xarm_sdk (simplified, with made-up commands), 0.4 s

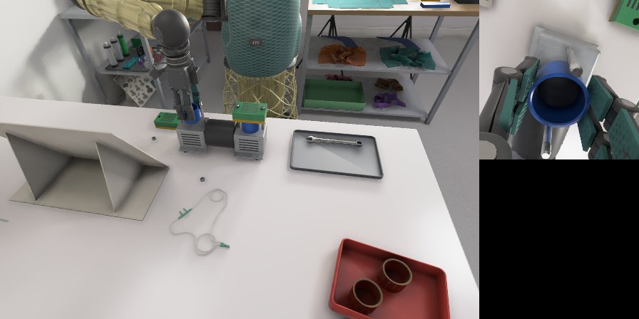R 745 -152 138, 0 0 -100, -100 7 0, 50. Base. Camera 1403 111 603, -69 -13 -71, -13 99 -5
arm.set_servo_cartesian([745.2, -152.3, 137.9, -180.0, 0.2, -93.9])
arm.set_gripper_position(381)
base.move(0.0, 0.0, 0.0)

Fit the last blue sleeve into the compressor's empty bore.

arm.set_servo_cartesian([744.5, -152.5, 124.6, -179.9, 0.3, -93.8])
arm.set_gripper_position(307)
